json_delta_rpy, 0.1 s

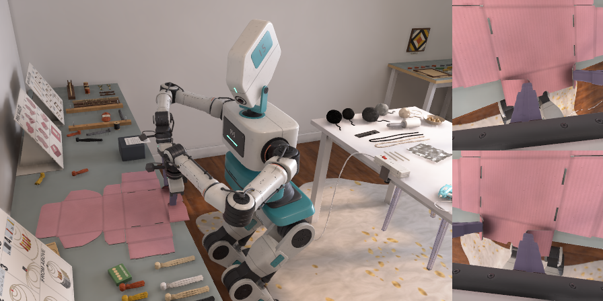R 392 -81 61, 4 32 -95, -11 -94 -33, 0. L 406 58 60, -4 -32 -95, -11 -94 33, 0. Base. Camera 717 1238 907, -36 -81 -46, -92 38 4

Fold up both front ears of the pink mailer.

{"right": {"position": {"x": 13.6, "y": -7.3, "z": 9.0}, "rotation": {"roll": -0.8, "pitch": 0.0, "yaw": 0.0}}, "left": {"position": {"x": 14.6, "y": 4.4, "z": 10.6}, "rotation": {"roll": 0.7, "pitch": -0.1, "yaw": 0.1}}}
